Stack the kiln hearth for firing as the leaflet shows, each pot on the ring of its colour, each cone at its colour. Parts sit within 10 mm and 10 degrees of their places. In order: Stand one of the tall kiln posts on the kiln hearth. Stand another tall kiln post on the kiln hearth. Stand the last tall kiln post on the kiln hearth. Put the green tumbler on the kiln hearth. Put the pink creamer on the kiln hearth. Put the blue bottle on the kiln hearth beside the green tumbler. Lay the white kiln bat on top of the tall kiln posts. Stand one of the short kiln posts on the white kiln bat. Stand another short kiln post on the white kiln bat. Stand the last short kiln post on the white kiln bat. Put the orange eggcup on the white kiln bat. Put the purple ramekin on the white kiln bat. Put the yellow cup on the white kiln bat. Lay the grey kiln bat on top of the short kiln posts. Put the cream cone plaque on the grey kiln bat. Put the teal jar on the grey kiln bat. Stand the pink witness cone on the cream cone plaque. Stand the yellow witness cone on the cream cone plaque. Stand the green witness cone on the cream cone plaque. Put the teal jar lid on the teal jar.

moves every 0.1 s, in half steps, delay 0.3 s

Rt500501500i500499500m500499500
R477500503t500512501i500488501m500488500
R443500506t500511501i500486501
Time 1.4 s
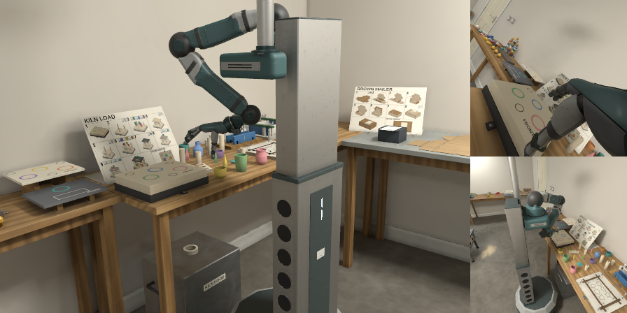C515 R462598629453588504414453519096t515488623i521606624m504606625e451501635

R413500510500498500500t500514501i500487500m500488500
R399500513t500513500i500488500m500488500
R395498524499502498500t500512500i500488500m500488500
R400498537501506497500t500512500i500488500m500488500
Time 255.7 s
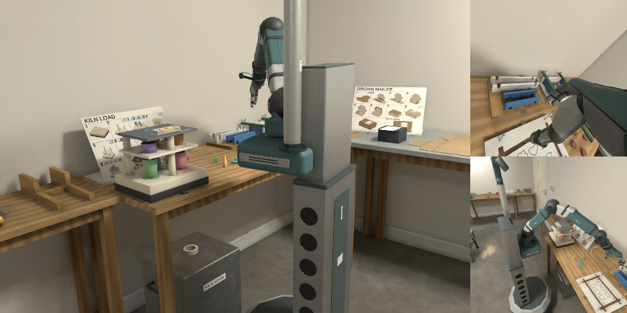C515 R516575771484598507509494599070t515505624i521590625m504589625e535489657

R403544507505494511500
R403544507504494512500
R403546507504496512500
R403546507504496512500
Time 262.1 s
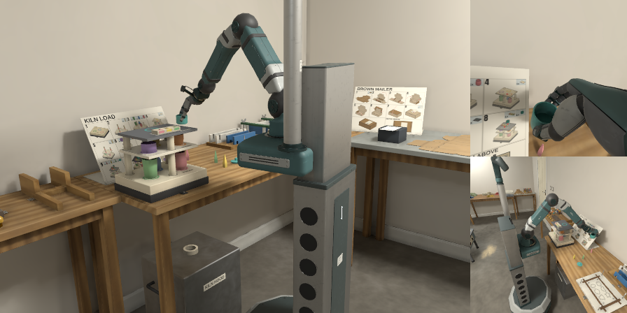C515 R434580725449586505486486598047t515515625i521577625m504576625e509486643

R489458398497486499500
R485462395497484499500
R481466395499482498500
R475474394500480500500
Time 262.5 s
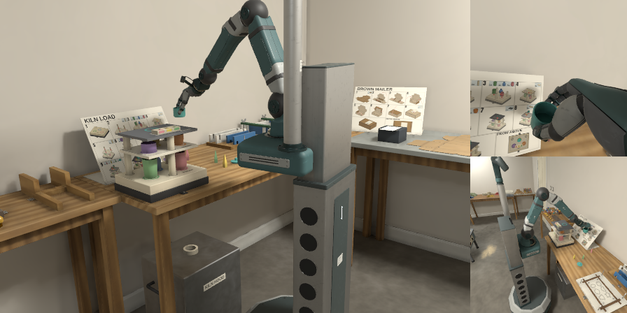C515 R434569704448586501477485596047t515515625i521577625m504576625e517476628

R471480394500480500500
R466484394498478501500
R463488391497476499500
R460494390499476498500
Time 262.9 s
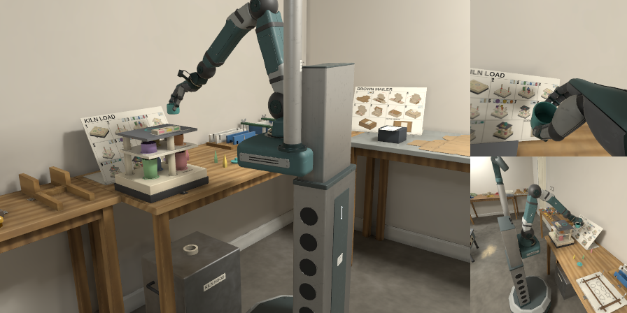C515 R430562681449586494465485592047t515515625i521577625m504576625e524471615

R458500394500476500500
R457504396498476501500
R459508402498478501500
R472524431500484500500
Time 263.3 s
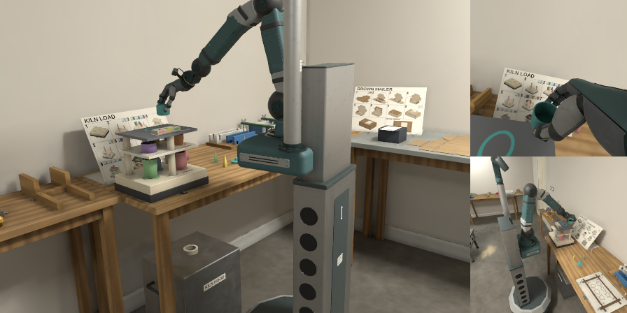C515 R423560659451586485449486585047t515515625i521577625m504576625e529470609

R485538465500492500500
R493528486
hold
hold
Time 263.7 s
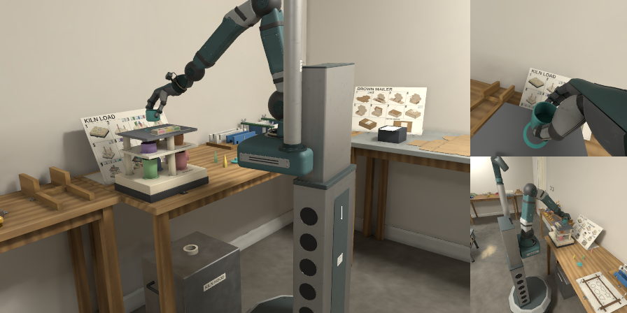C515 R417564642453586479438486577047t515515625i521577625m504576625e526470607

Rt499510499i500494500
hold
hold
R500500500500500500500
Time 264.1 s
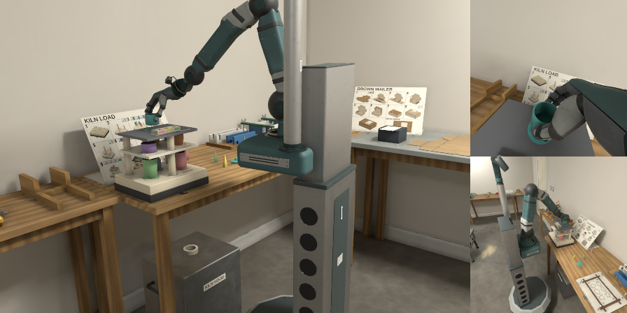C515 R417567641453586478438486577047t515515625i521577625m504576625e524471608

hold
R500502500
R498512501497500499500
R498522501496502497500
R498522501
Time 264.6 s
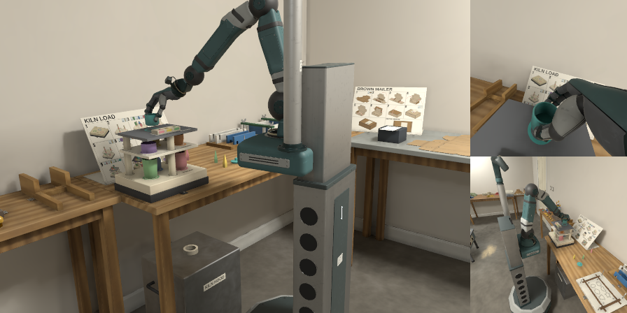C515 R416567641453586478438486577047t514515624i521577626m504576625e524471608

R501516502
R501510502
Rt502510499
hold
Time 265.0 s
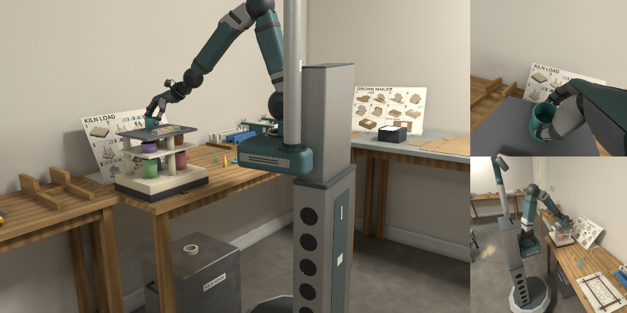C515 R416571641454586477438488578047t514515624i521577626m504576625e521471609

hold
Rt500505500i500497500m500498500
Rt499500500i500499500m500501500
Rt499498500i500502500m500502500
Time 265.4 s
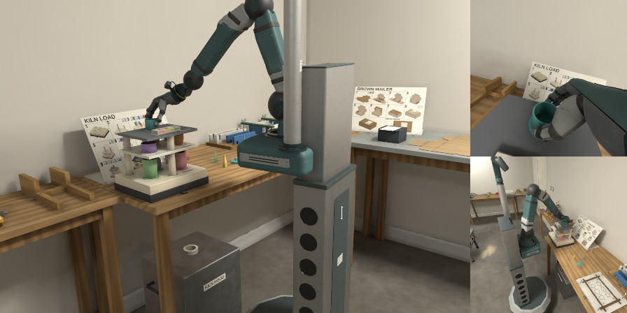C515 R416572641454586477439488578047t515515625i521577626m504576625e520472610

Rt499496500i500504500m500504500
Rt500491500i500511500m500511500
Ri500509500
Rt501496500
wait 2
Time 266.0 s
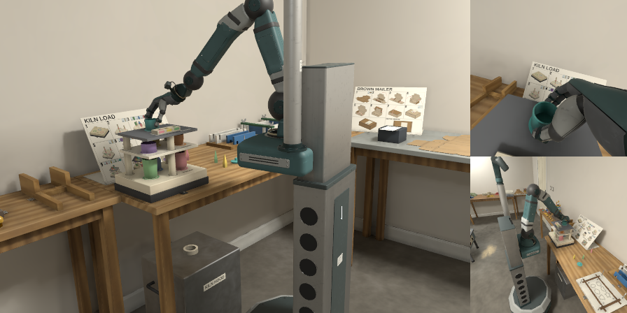C515 R416572641454586477439488578057t514510625i521583626m504581625e520472610

hold
R503464501
R506432508502500499500
R527436531509500495500
R546460560517500489500
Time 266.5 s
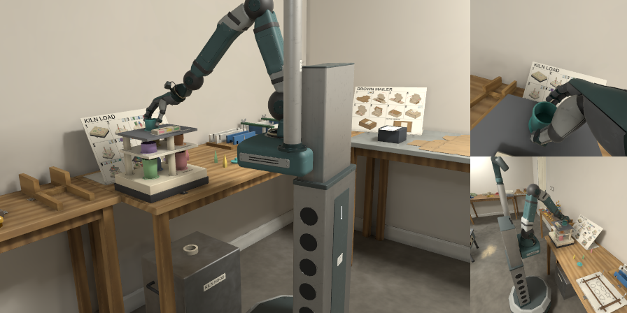C515 R416572641454586477439488578068t515506625i521588626m504588625e520472610

R552484577521502487500
R554500585521502487500
R550512591521502485500
R545518594521502483500
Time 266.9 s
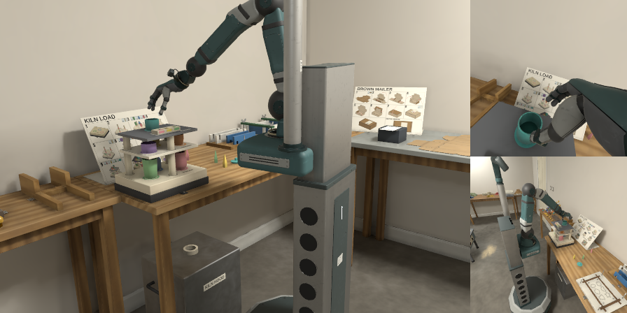C515 R422560648458589483438485577068t515506625i521588626m504588625e530470606

R540526596519502484500
R533532597519500484500
R525538597517500485500
R518544598515500486500
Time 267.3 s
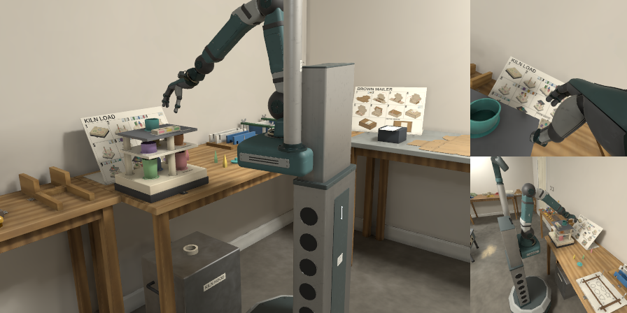C515 R432562667467595498437480575068t515506625i521588626m504588625e531470608

R512548595513498487500
R507552593513498487500
R499556592512498487500
R494560590510496488500
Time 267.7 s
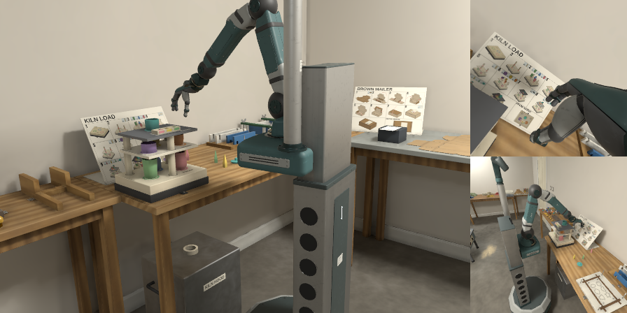C515 R438570688479597509435479573068t515506625i521588626m504588625e523472618

R492560587510496488500
R492560587510496488500
R490560588510494488500i500499500
R490564583510494488500
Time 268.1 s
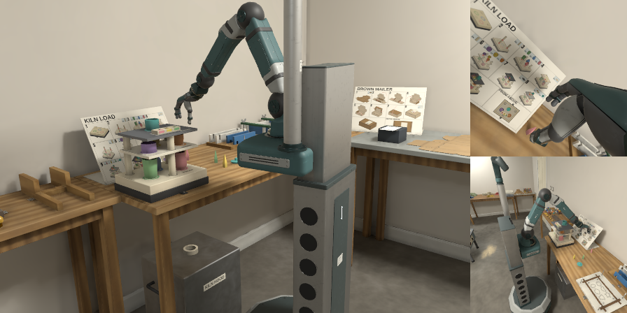C515 R438582708488598517431480570068t515506625i521588626m504588625e513480632

R493574566507496492500
R494582546506496495500
R497572524
R499554507
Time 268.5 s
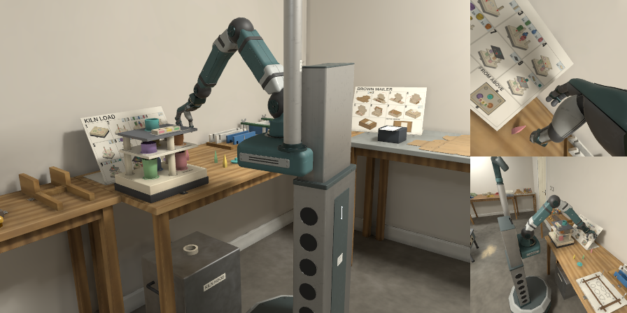C515 R437596727497597523426482565067t515506625i521588626m504588625e504492647

R500528500
hold
R500500500
hold
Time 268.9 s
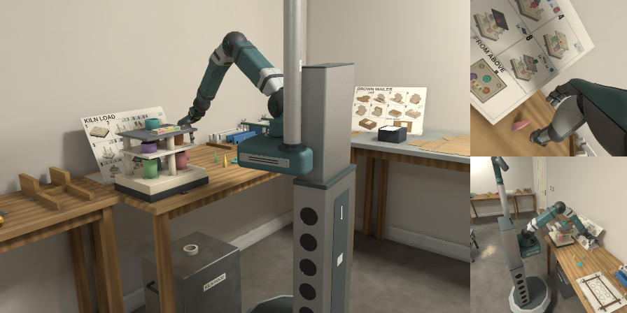C515 R436611734500597525425483564067t515506625i521587626m504588625e499502655

hold
Rt500510500i500490500m501488500
hold
Rt500510500i500490500m500488500
Rt500510500i500488500m500489500
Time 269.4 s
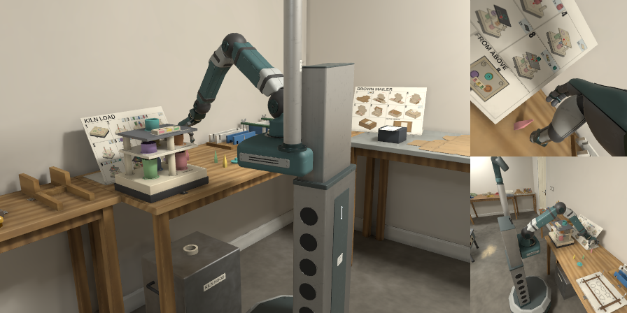C515 R436612734499597526425483564067t515506625i521587626m504588625e499503656

Rt500510500i500494500m500495500
Rt500504500i500494500m500495500
Rt500503499i500495499
Rt500503500i500498500
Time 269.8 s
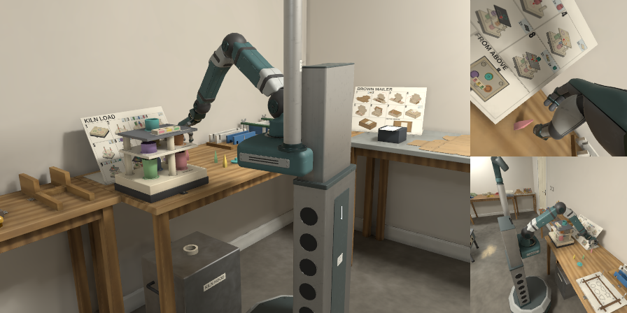C515 R436612734499597526425483564038t515519625i521572626m504572625e499503656

R500514500t500505499i500497499
R500538500t500502500i500501500
R500556500
R500562500
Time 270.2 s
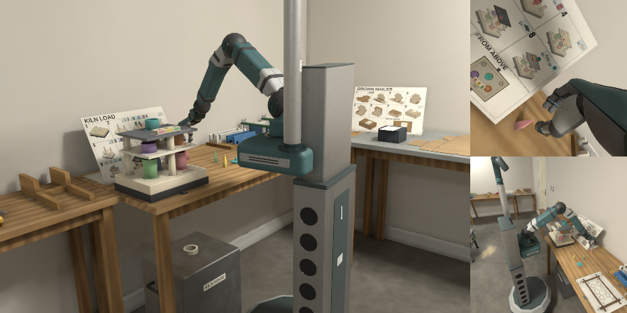C515 R436612734499597526425482564029t515524625i521568625m504569625e499503656

R500554500500500500500
R500540500
R500524500
R502510499
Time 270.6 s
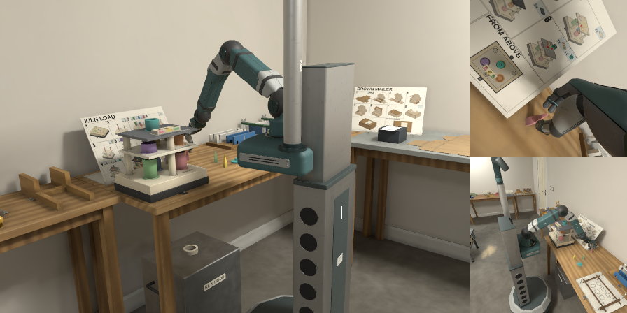C515 R436624734499597525425483564028t515526624i521568625m504568625e496509659

hold
R500500500
hold
hold
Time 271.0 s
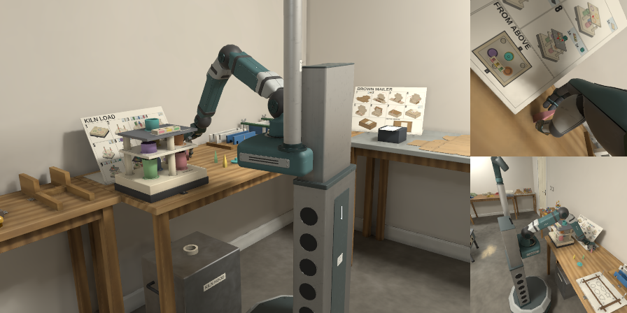C515 R436629734499597525425483564028t515526624i521568625m504568625e494513661

hold
Rt500505500i500495500m500495500
hold
Rt500505500i500495500m500495500
Rt500504500i500495500m500495500
Rt500504500i500495500m500495500
Rt500504500i500495500m500495500
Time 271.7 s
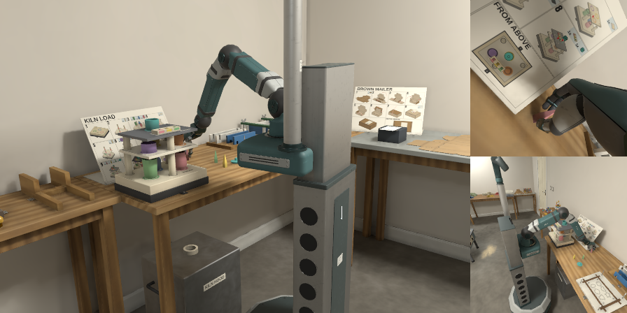C515 R436629734499597525425483564020t515530624i521564625m504564625e494514661

Rt500504500i500495500m500495500
Rt499500500i500498500m500495500
Rt500502499i500498499m500499499
Rt500506498i500497499m500499499
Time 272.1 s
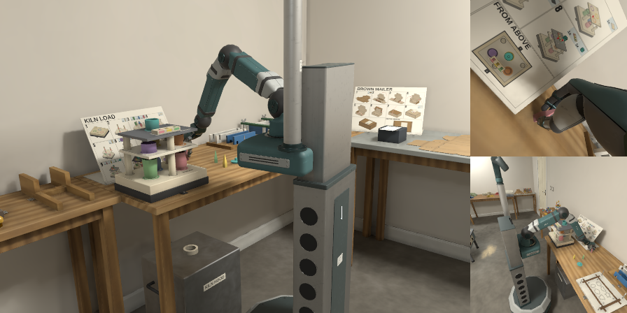C515 R436629734499597526425483564011t515533625i521559626m504559626e494514661

Rm500500499
hold
Rm500498499
hold
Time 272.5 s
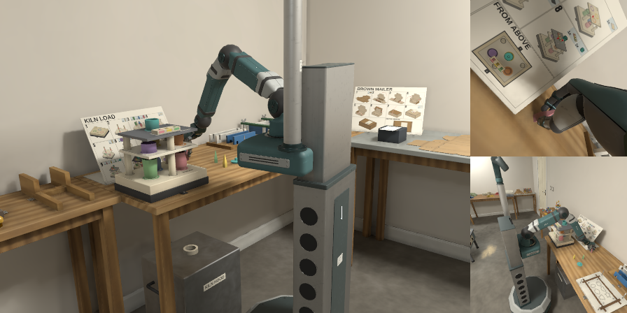C515 R436629734499597525425483564009t515534624i521558626m504557625e494513661

hold
R500464500
R501426497
R503406487
R503404474499498498500
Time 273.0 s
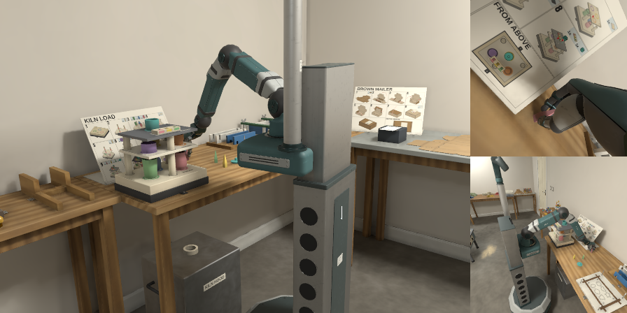C515 R436629734499597525425483564009t515534624i522558626m504558625e494514661

R507412452498494496500
R510424432498492496500
R513432419498492496500
R514438417496492497500
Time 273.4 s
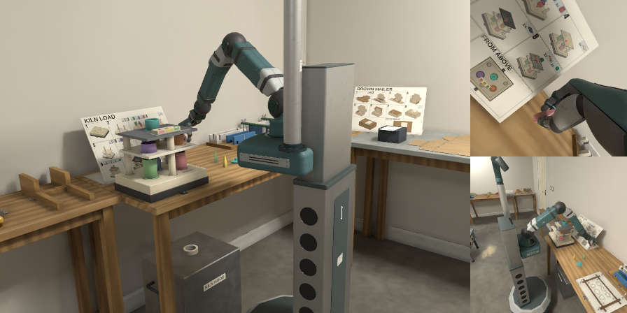C515 R436610731499597525424483563009t515534624i522558626m504557625e499501654

R513440415496490497500
R512440413497490495500
R512440413497488495500
R512440413497488495500
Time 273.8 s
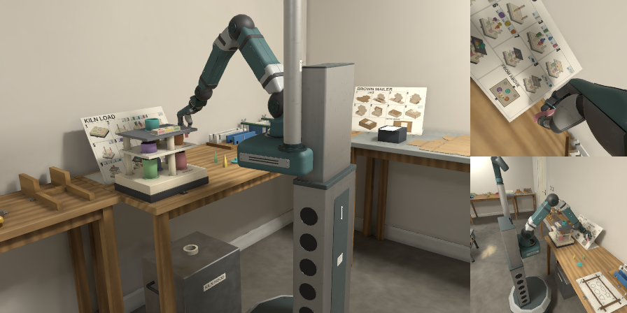C515 R439595714500597524420485559009t515534624i522558626m504557625e507486640

R509440411496488496500
R506442410496486496500
R502448407497484495500
R496452403497482495500
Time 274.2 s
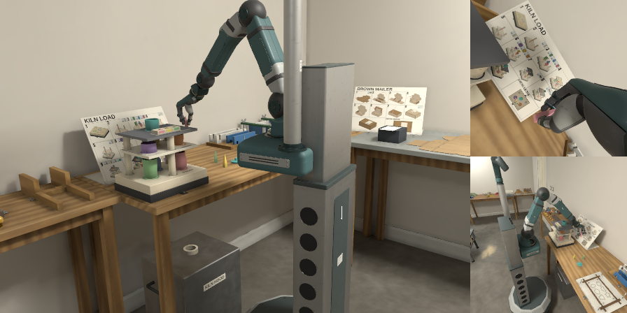C515 R442581696500597523415488551009t515534624i522558626m504557625e517476625

R490456400497478495500
R484462398497476495500t501505499i499496499
R479468396497476495500
R472472395497474495500
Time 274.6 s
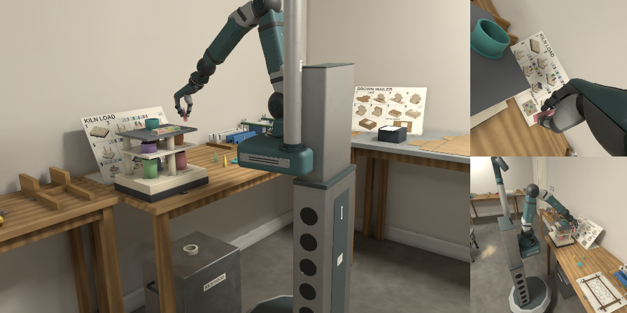C515 R443569676501598522409492541009t515534624i522558626m504557625e528470611

R467478395497472495500
R463484395496472493500
R458490394496470493500
R453496394499470494500
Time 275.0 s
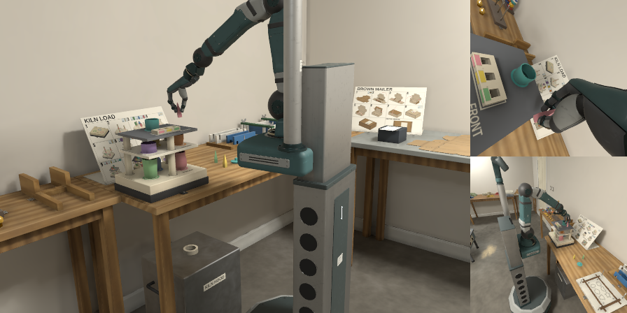C515 R440562654501598521403496524008t515534624i521557626m504557625e537469604

R452504396499472494500
R454510404499474494500
R469526435498482496500
R485538465
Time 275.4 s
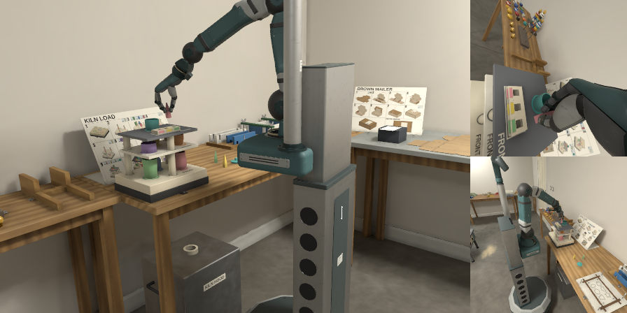C515 R432559633501598520400501502006t516536624i521556625m504557625e537469603

R495528485
hold
hold
hold
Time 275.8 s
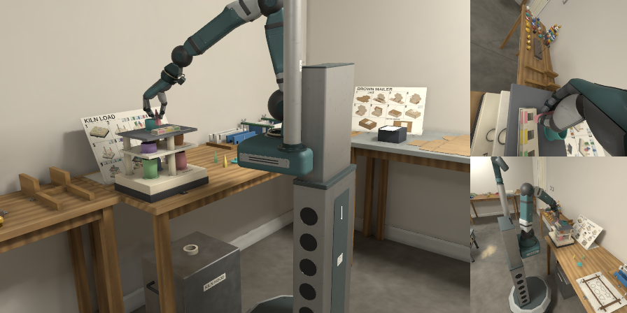C515 R426564620502598520401504489006t516536624i521556625m504557625e530469603

hold
hold
hold
R498500501499502498500
R498500501496504497500
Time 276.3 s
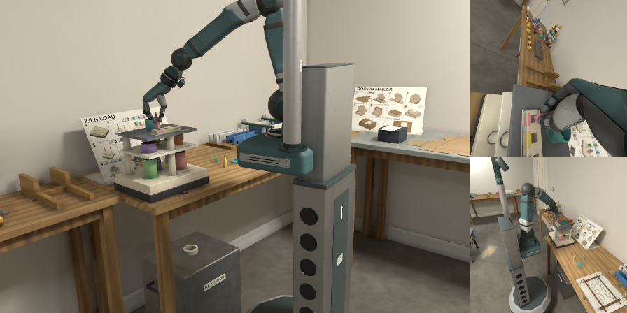C515 R425566619502598520401504489006t516536624i521556625m504557625e529470603

R498500501496506496500
R498500501496506496500
R498500501496506497500
R498500501495508498500
R498500501496508496500
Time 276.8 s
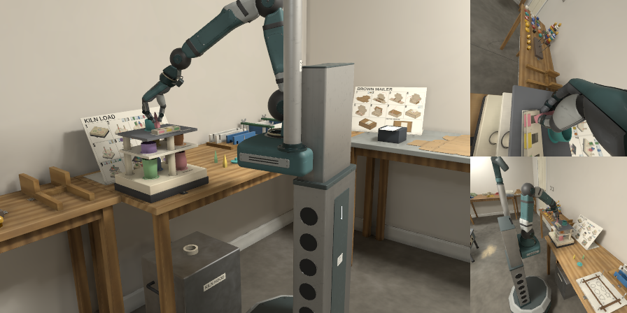C515 R425566619504598518401506492006t516536624i521556625m504557625e528470604

R498500501496506496500
R496500502496506496500
R499500503496506496500
R498500501496506497500
